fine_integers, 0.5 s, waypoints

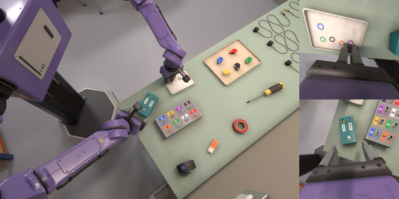R 482 -120 84, 18 55 -82, 95 -31 0, 78. L 587 111 18, 0 0 -100, -76 -65 0, 14. Camera 580 -318 820, -8 35 -93, 98 19 -1
48178,-11994,8421,-21856,-15799,-6988,7800,58677,11115,1761,28500,-13177,29,1435

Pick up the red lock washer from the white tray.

48175,-11996,8424,-21854,-15797,-6987,7800,58356,10038,2879,28498,-13177,31,1350
